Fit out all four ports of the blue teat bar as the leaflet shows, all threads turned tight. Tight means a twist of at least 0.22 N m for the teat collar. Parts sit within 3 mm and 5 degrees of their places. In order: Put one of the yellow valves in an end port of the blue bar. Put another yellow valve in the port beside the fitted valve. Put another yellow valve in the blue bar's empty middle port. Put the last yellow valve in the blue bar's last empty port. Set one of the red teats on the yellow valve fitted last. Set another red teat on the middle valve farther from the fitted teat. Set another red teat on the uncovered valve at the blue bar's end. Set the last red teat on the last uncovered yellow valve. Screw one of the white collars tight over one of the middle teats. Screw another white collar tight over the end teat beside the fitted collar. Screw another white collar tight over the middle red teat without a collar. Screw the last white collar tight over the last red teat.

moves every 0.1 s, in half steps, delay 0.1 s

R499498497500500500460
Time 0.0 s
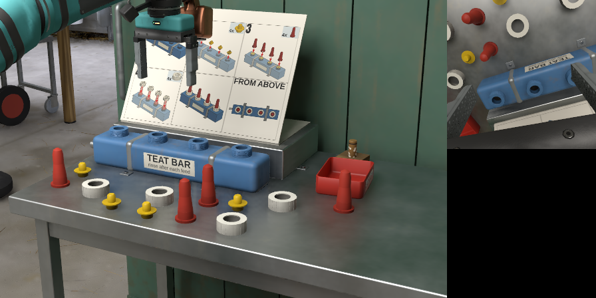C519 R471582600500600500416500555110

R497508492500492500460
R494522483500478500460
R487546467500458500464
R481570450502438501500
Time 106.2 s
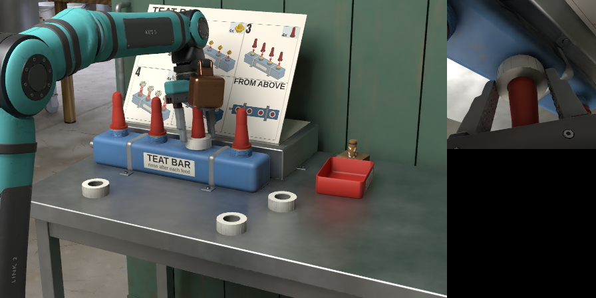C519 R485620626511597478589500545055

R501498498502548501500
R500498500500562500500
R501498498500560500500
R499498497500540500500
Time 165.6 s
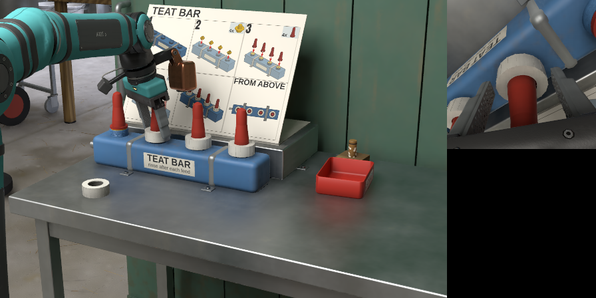C519 R462620638519597515435500576067

R501496498502386501500
R501496498502386501500
R499496497500386500500
R501498498500386500500
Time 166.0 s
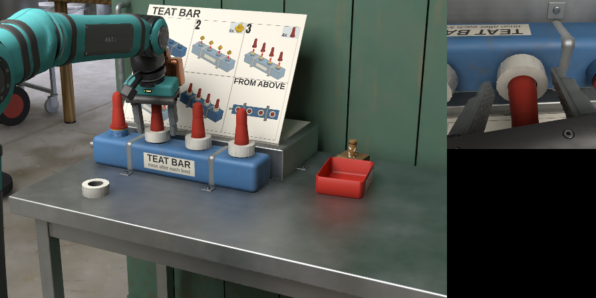C519 R462620638504597524401500516067

R499498497500384500500
R501498498500380500477
R499498497502406501500
hold
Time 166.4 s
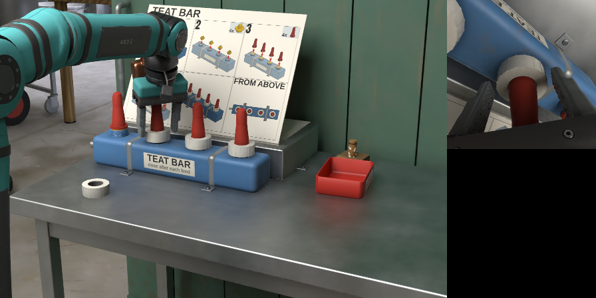C519 R462620638488597520415500448059

R499498497500512500500
R501498498500566500500
R501498498500602500500
R501498498500616500500
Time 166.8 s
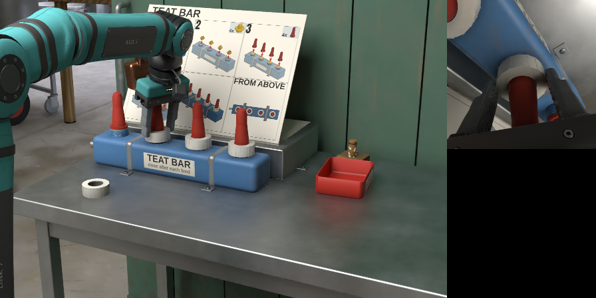C519 R462620638486597520419500442055

R501498498500616500500
R501498498500616500500
R501498498500614500500
R501498498500614500500
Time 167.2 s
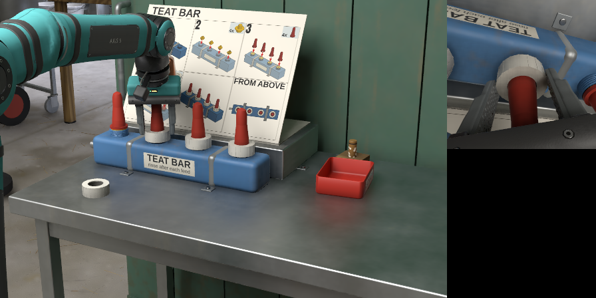C519 R462620638502597524400500509055

R501498498502614501500
R501498498502614501500
R501498498502614501500
R501498498500616500500
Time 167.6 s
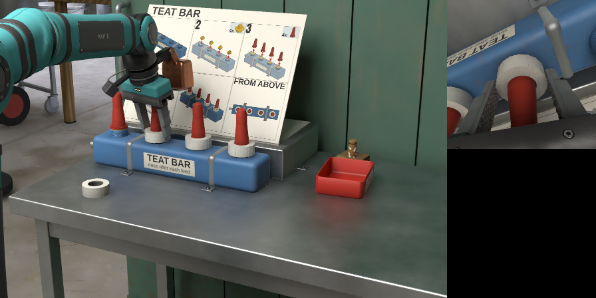C519 R462620638517597517429500571055

R503498499500620500500
R503498499501624498500
R503498497501628498500
R503498497501632498500
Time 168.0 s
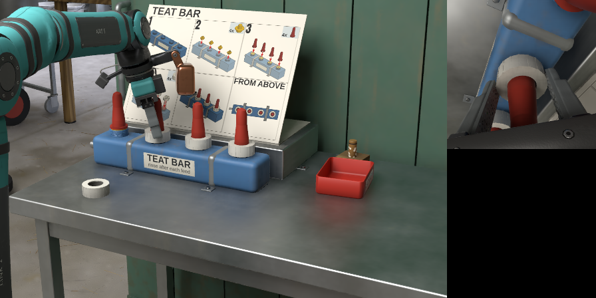C519 R462620638524597501495500600055

R501498496500632500500
R501498498500624500500
R499498497502610501500
R501498498502590501500
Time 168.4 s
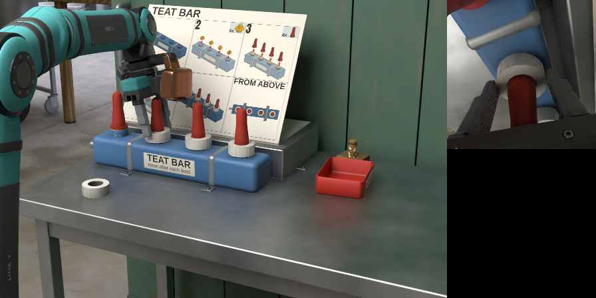C519 R462620638519597484565500576056

R501498498502574501500
R501498498500558500500
R500498500500544500500
R501498498500528500500
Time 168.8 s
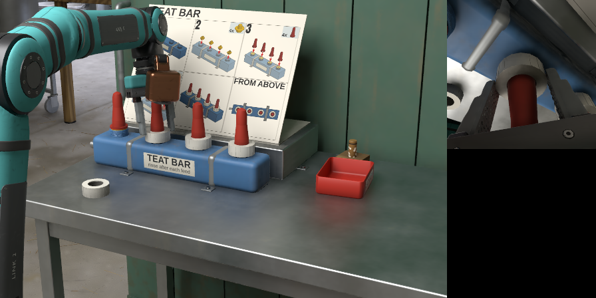C519 R462620637510597478592500539056

R501498498
hold
hold
R501498498500504500519
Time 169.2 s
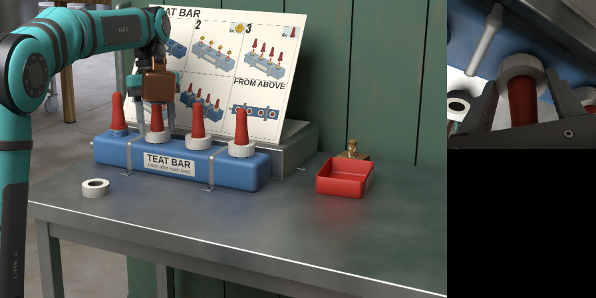C519 R462620638507597477596500529055

hold
hold
hold
hold
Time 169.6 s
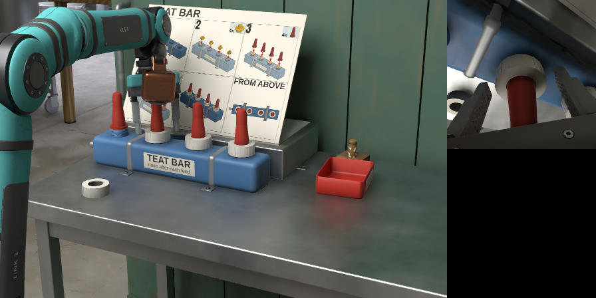C519 R462620638507597476596500528074

hold
R499480497500486500500
R499458497500468500500
R500424496502442501500
R500400496502424501500
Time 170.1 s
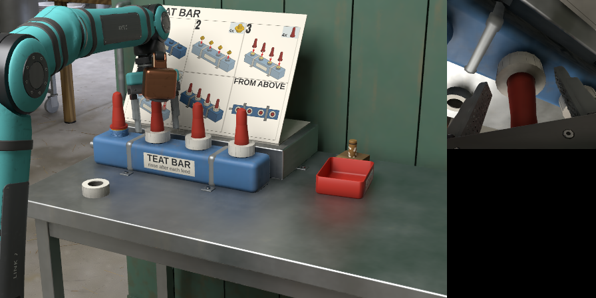C519 R462618638509597477594500535074

R495382491502414501500
R484382481501412498500
R462416455501410498500
R440460429501410498500
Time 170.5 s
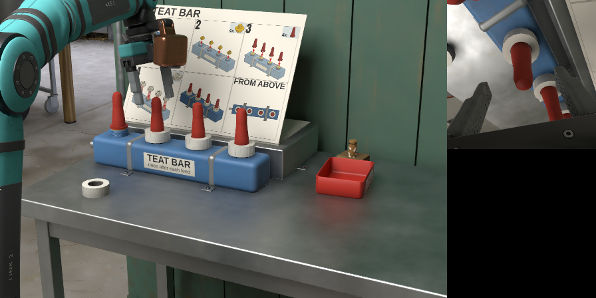C519 R461599637518597484566500575074

R428510415500410500500
R427544413500410500500
R427566417500410500500
R431576419500410500500
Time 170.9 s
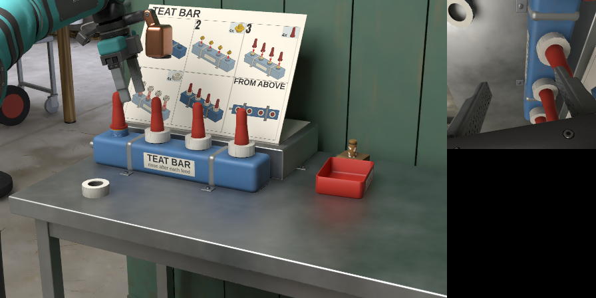C519 R450597624524597496517500599074

R433582424500412500500
R440588429502412501500
R448594441501410503500
R459596451501412503500
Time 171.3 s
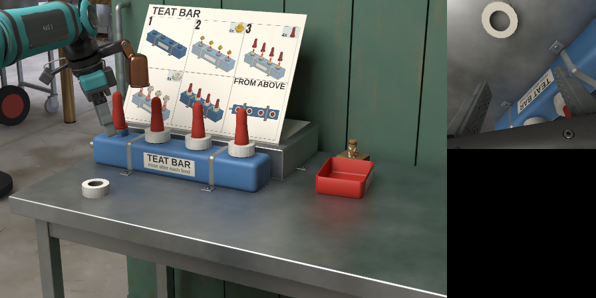C519 R438612611523597509462501593074

R474584468500426500500
R486562481500444500500
R492534493500468500500
R497514497
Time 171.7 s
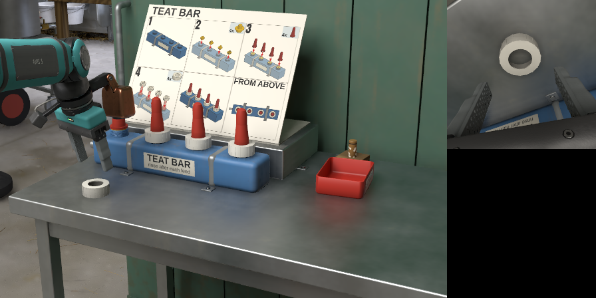C519 R432628604516597518424500565074

R499502497502496501500
hold
hold
R500512500
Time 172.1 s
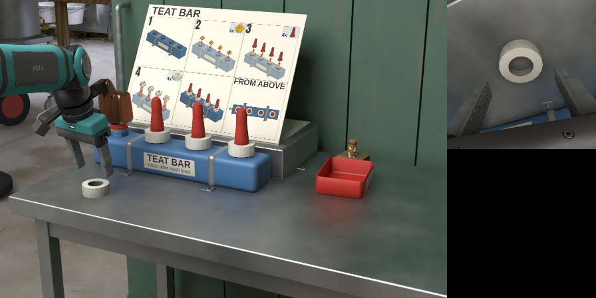C519 R432630604515597520420500560074

R500526500
R500536500
R499536497
R499528497
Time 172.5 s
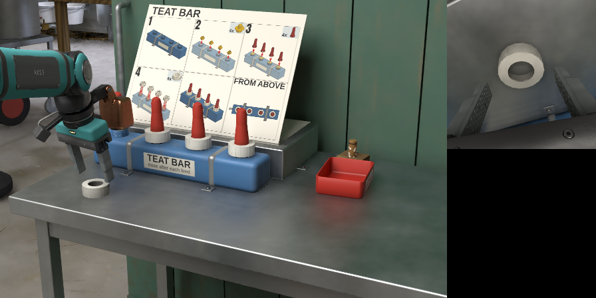C519 R432634604514597520420500560074

R499522497
R499512497
R501506498
R501500498500500500500
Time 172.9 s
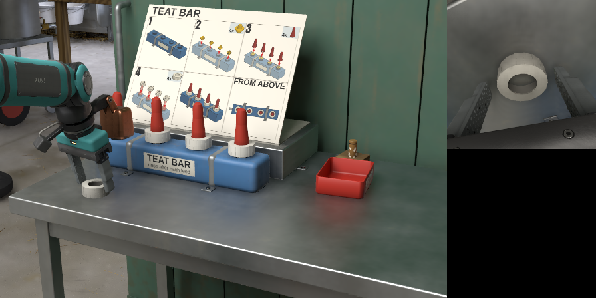C519 R432638604514597520420500560074

hold
R498498499
hold
hold
hold
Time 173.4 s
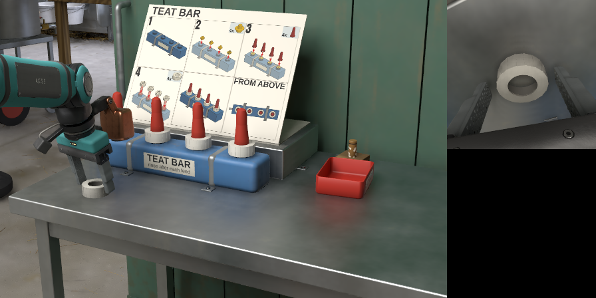C519 R432639604514597519420500560074

hold
R501498498500500500474
hold
hold
hold
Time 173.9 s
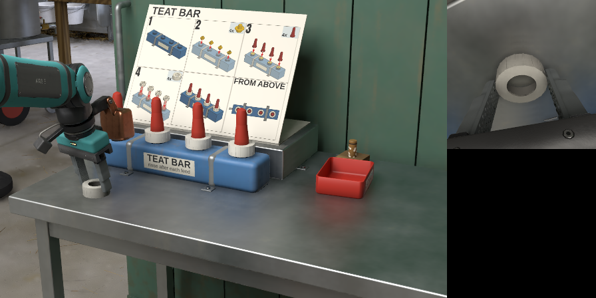C519 R432639604514597519420500560055

hold
R499498497500500500492
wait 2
R499482497
R500462500500496500500
R500434500500476500500
R501414503500452500500
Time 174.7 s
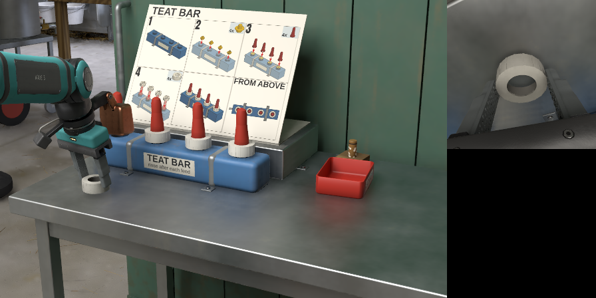C519 R432635604514597520419500559055

R501404509500426500500
R502404516500408500500
R504408527500396500500
R506412539500388500500
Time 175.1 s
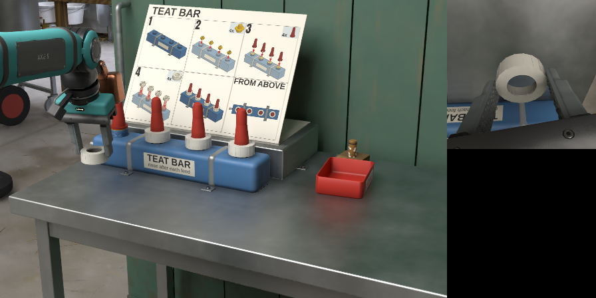C519 R432619606504597523401500517055

R506414550502384501500
R508420561500380500500
R511426571500378500500
R512434582499372502500
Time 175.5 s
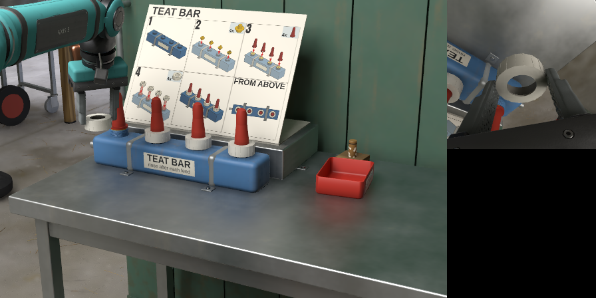C519 R434604616488597521415500448055

R513440591499368502500
R514448600499366502500
R515454603500364500500
R513464602500364500500
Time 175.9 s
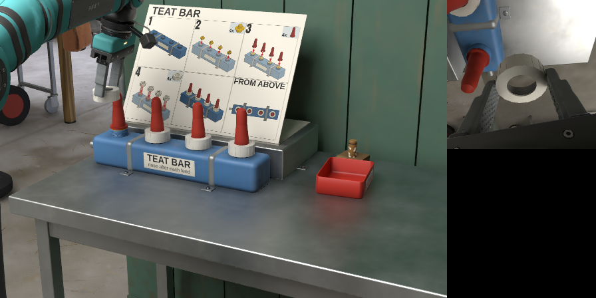C519 R436593632477597505479500402055

R514476596500368500500
R509498575498388499500
R507514548498414499500
R503516520498448499500
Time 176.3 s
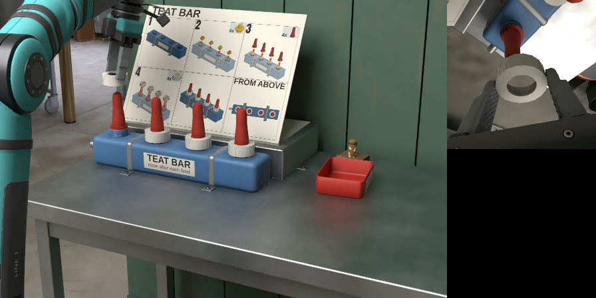C519 R439591648479597488552500414055

R500508504
hold
hold
hold
R501516496
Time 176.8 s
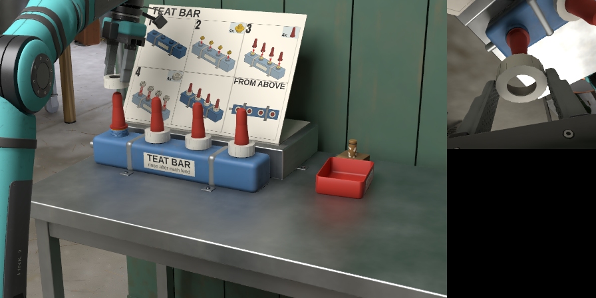C519 R439592650482597484565499424055

R500536496
R500560496
R500572496
R501576496
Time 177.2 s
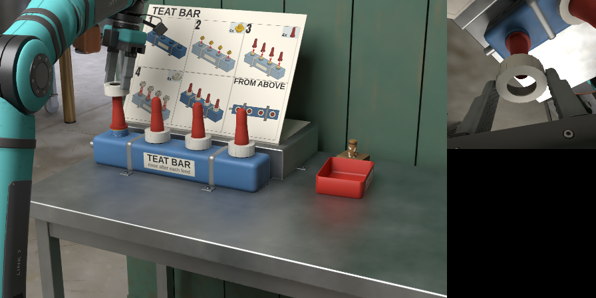C519 R439598650482597484565499424055

R501570496
R501558498
R499546497
R501532498
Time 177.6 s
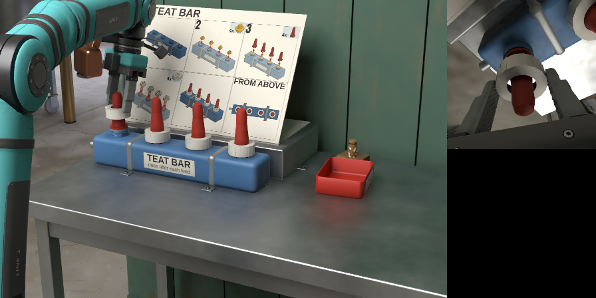C519 R439611650482597484565499424055

R501524496
R501516498
R501512498
R499508497
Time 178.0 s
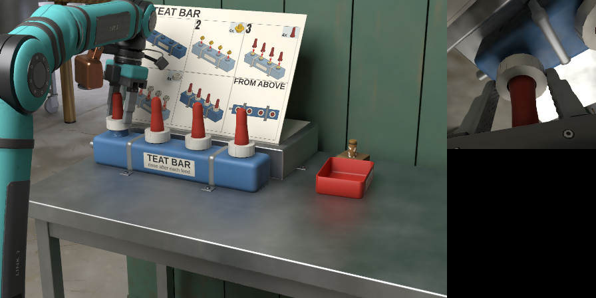C519 R439617650482597484565499424055

R501506496
hold
R500502496
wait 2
R500504496500550500500
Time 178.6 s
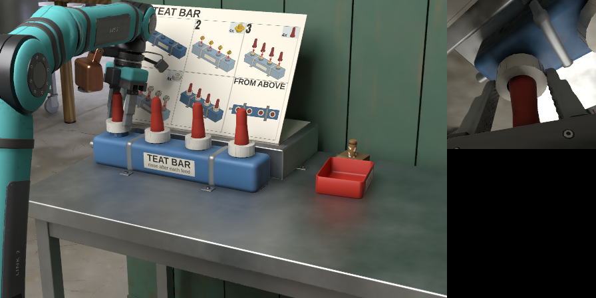C519 R439618650482597484565500424055

R500504496500600500500
R500504496502634501500
R501504496500638500500
R500504496500638500500
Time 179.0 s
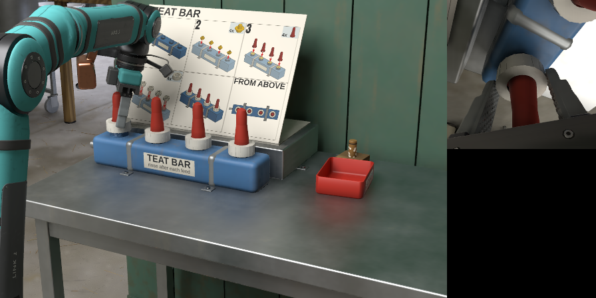C519 R439618650476597497513500401055

R500502496500636500500
R500502496500632500500
R500502496499626502500
R500502496499622502500
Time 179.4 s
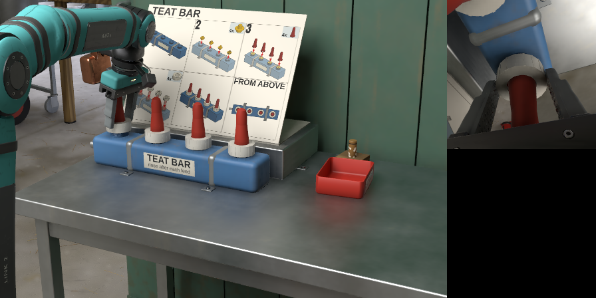C519 R439618650482597516436501423055

R500502496499620502500
R500502496499618502500
R500502496499616502500
R500502496499614502500
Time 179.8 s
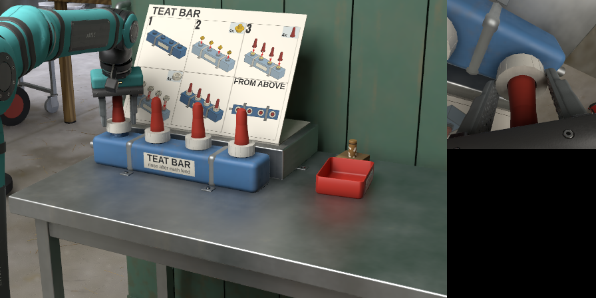C519 R439618650497597525401501485055

R500502496499614502500
R500502496499616502500
R498502495499616502500
R500502496499618502500
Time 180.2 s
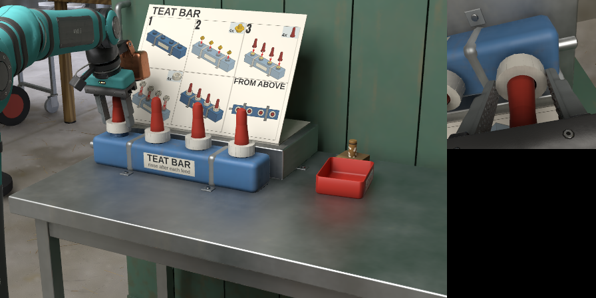C519 R439618650513597521415501552055

R500502496501620503500
R500502496501624503500
R500502496502628501500
R500502496502632501500
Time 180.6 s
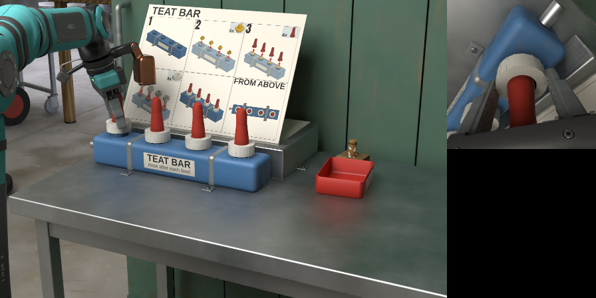C519 R439618650524597506472500596055

R500502496502636501500
R500502496502638501500
R500502496502642501500
R500502496500644500500
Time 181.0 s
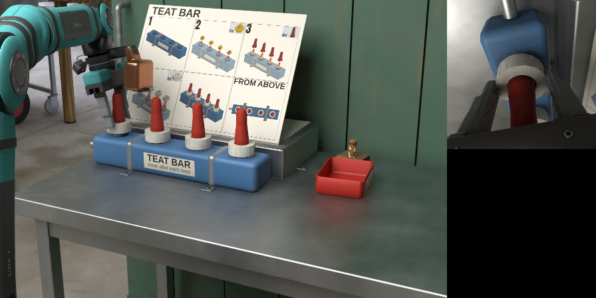C519 R439618650521597487552500586055

R500502496500646500500
R500502496500638500500
R500502496500598500500
hold
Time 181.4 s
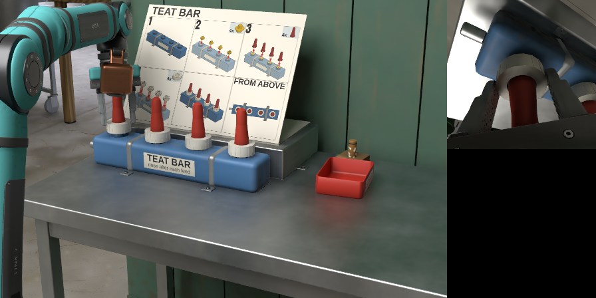C519 R439619650504597476599500517055

hold
hold
hold
R501500498500452500512
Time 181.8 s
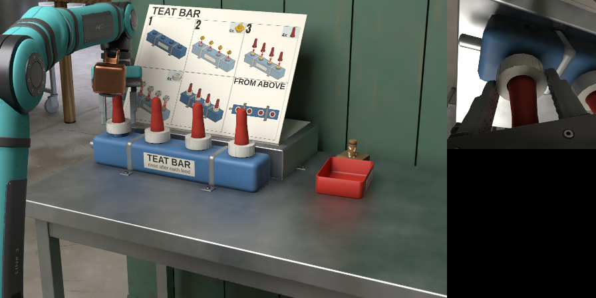C519 R439619650501597476600500505055

R501498498500402500500
R501494498500366500500
R499494497501358498500
R501496498501358498500
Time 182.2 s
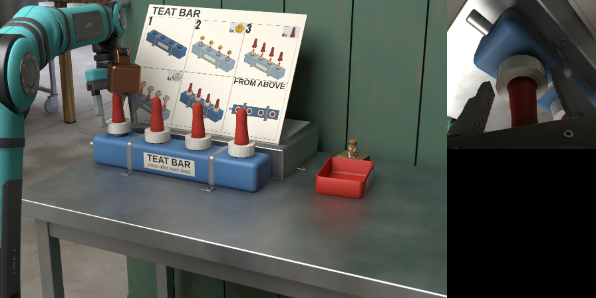C519 R439619650514597480581500558067

R501496498501360498500
R501496498501362498500
R501496498502366501500
R501496496502370501500
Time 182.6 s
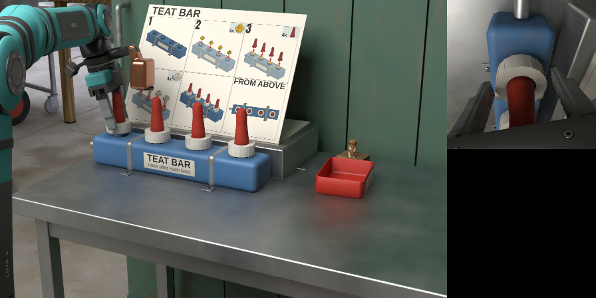C519 R439619650524597497509501600067

R501496496502376501500
R501496496503378499500
R501496498502382501500
R501496498502384501500
